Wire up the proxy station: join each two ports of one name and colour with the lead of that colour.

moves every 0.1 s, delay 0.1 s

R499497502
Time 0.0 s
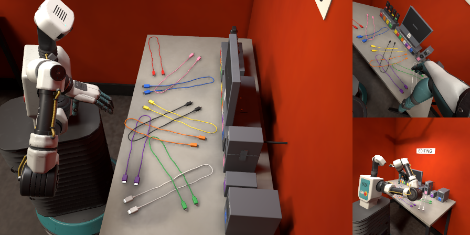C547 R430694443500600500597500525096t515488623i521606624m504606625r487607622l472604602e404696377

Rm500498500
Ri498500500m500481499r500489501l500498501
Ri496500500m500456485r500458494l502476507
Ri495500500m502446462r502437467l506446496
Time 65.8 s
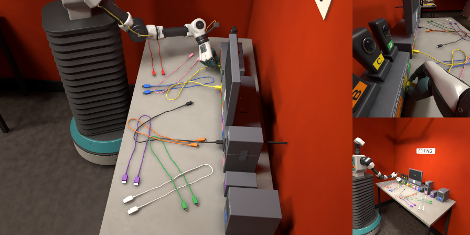C547 R556761587560580494479508402003t517534624i516559625m507545563r490543556l478542551e453720607

R498498503496492504500t499496500i499504500
R496498504495492504500t499492500i500508499m500500502r500499502l500499501
R493498504496493503500t499494500i500508499m500497504r500498505l501497503
R490499503497495501500t499496501i500505500m500499507r500499504l500499504
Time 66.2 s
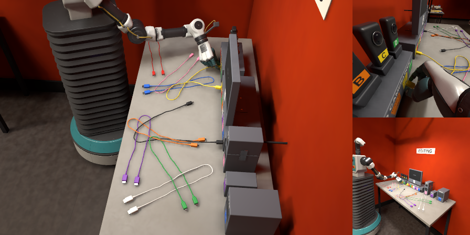C547 R555761588556583495490501401012t516528624i515566625m507544564r490543557l478541551e451722607

R488500502m499500506r500497504l500499503
R488500502i500499500m499501506r500498504l500501504
R488499502i500499500m500500505l501499504
R491499499m500500502r500500502l501499504
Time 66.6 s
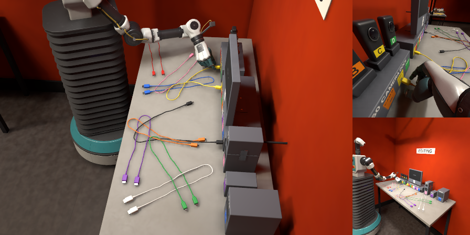C547 R551761589556583496493500400016t516525625i515569625m506543572r490540563l478540556e446725607

R494499496m500500502r500500502
hold
Rr500501501
R499498500
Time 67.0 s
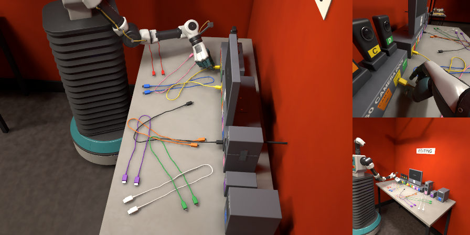C547 R549762587556583496493500400015t516525625i515569625m506543574r490540566l479539560e444726606

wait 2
Rt500512500i501489500
hold
Rt500502499i500495500
Rt500509497i501492497m500500499r500500499l500500499
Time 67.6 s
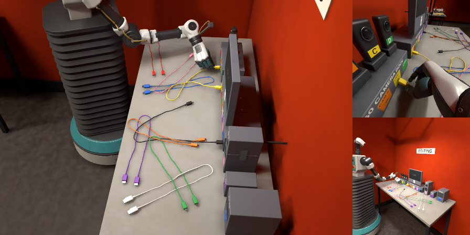C547 R549762587556583496493500400001t516535625i516560626m506543574r490540566l479539560e444726606

Rt500502500i500497500m500501500r500500501l500501500
Rt500509498i501491498m500500499r500500499l500500499
Rt501511496i502489496m500500497r500500497l500500498
Rt501512496i502488496
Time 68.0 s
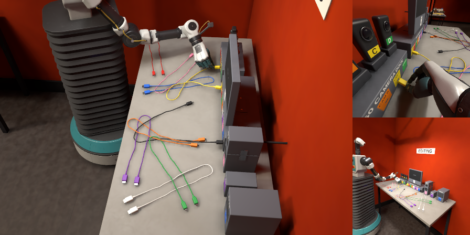C547 R549762587556583496493500400000t516540623i517554624m506543574r490540565l479539559e444726606

R499498501t500507498i501493498m500500497r500500497l501501497
Ri501493497m500500497r500500497
R500498501t500498501i500501501m500500503r500500503l500500503
R501498501501501500500t500502499i500497499m500500502r500500502l500499502
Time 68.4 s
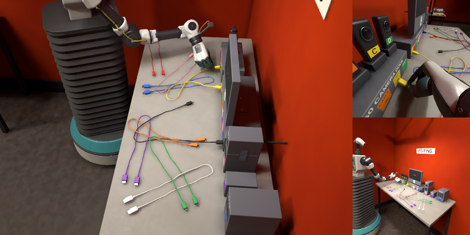C547 R549762587556583496493500400000t515542623i517553624m506544570r490540561l479540556e444726606

R502498500502502499500m500500498r500501499l500500499
R503498500502504498500t500496501i500503501m500500502r500500502l500500501
R502498500502504498500m500500502r500500502
R501497501l500500502
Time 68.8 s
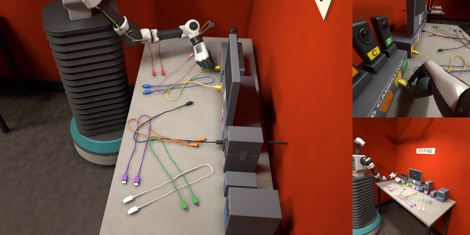C547 R550761587557582496489502401000t515539623i516554625m506543572r490540564l479539558e445726606

Rm500500502r500500501l500500501
Rt500497501i499503500m500500501
R496498501t500495500i499505500
R494498501
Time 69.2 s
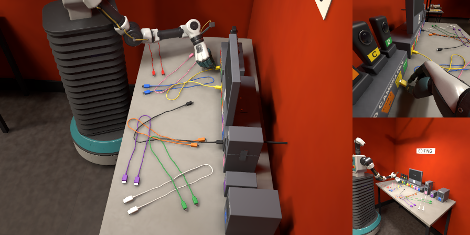C547 R550761587557582496488503401000t515536625i516558626m506543574r490540566l478539559e446725606

R492499501
R491499501
R492498501
R494498501
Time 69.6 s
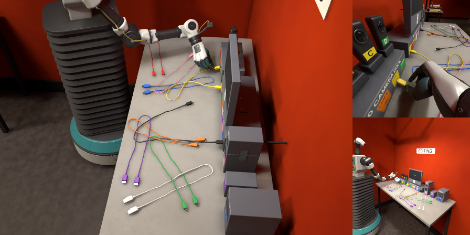C547 R548761588558582496488503401004t515532624i516561626m506543574r490540566l478539559e444727606

hold
hold
hold
R500497500498498501500i500501500
R501498500497495502500
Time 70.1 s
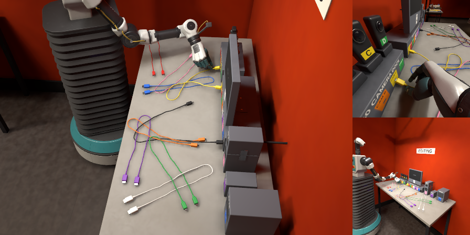C547 R547762588557582496488503401004t515532624i516561626m506543574r490540566l478539559e443727606

R502498500
R502499500
hold
R500498501
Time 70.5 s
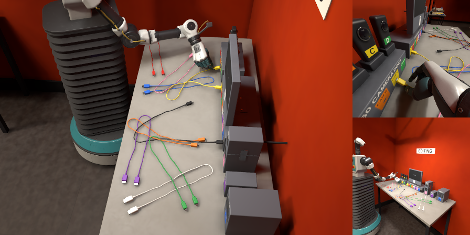C547 R548761587556583496492500400005t515532624i516561626m506543574r490540566l478539559e443727606

hold
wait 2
Rt500504500i500495500
hold
Rt500502500i500497499
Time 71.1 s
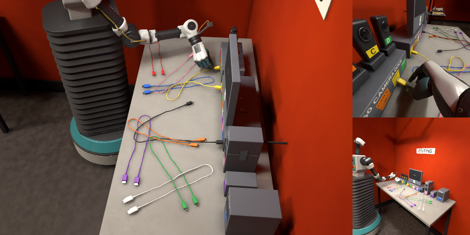C547 R548761588556583496492500400002t515534624i516559626m506543574r490540566l478539559e443727606

Rt500507498i501492497m500500499l501500499
R500498500t500501500i500499500m499500500l501500500
R501498500500501500500t501507498i501493498m500500499r500500499l500500499
R502498500501502499500t502515494i503485493m500500497r500500497l500500498
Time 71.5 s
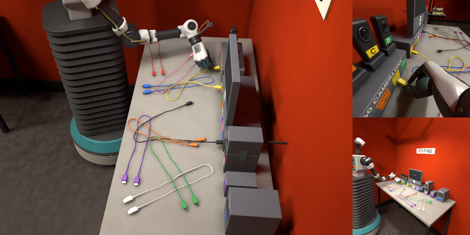C547 R548761587556583496492500400000t515538623i516554625m506543574r491540566l479539559e443727606

R502498501502503498500t500498501i500503501m500500501r500500501l500500501
R502497501503504498500
R501495501502503498500
R500495501501502499500i499502501
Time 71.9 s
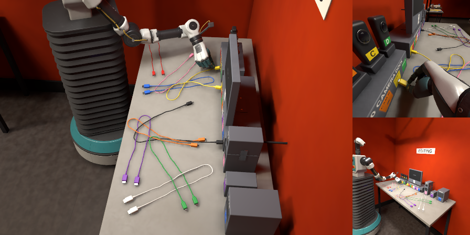C547 R549761588558582496488504401000t515538624i517555625m506543574r491540566l479539560e445726606

R500496502501502499500
R501496502502503498500
R502498502502503498500
R503499501502503498500
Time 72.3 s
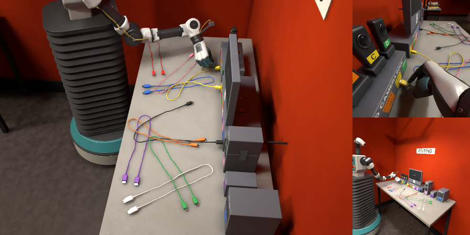C547 R550760588559581496485506401000t515537624i516557626m506543574r491540566l479539560e446725607

R503499501502503499500
R503498501501502499500
hold
hold
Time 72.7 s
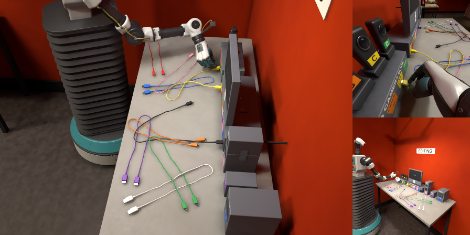C547 R552760588560580495481508402000t515537624i516556626m506543574r491540566l479539560e448724607

hold
hold
R500497501
R502497501
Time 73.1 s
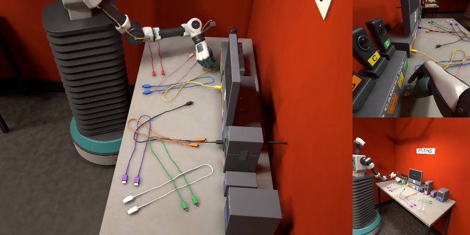C547 R552760588560580495481508402000t515537624i516556626m506543574r491540566l479539560e448724607

R502496502
R501496502
R499495502
hold
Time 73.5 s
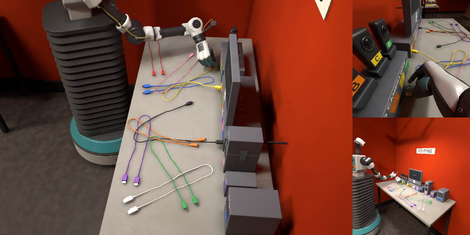C547 R553760589560580495481508402000t515537624i516556626m506543574r491540566l479539560e449723608

R499497501
R499498501
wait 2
R496498501t500495500i500505499
R493498501
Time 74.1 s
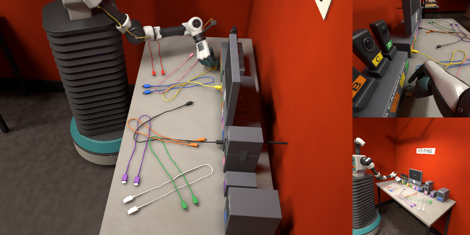C547 R553759589560580495481508402000t515537624i516557626m506543574r491540566l479539560e449723608

R491498501i499504500
R492498501
R493499501
R495498501
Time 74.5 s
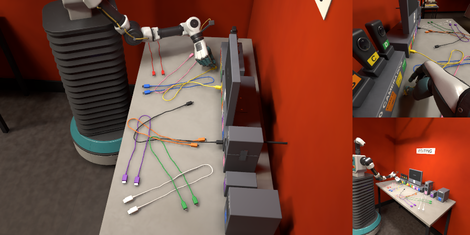C547 R550759589560580495482508402005t515533624i515561626m506543575r491540566l479539560e447725608

hold
R498498501
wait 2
R490496501t500492500i500508500
R480494502
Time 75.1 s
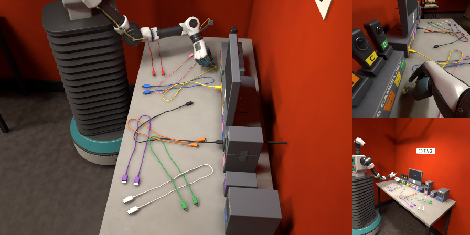C547 R549759589560580495482508402005t515532624i515561626m506543575r491540566l479539560e445725608

R473491502
R473488502
R480487502
R490488501
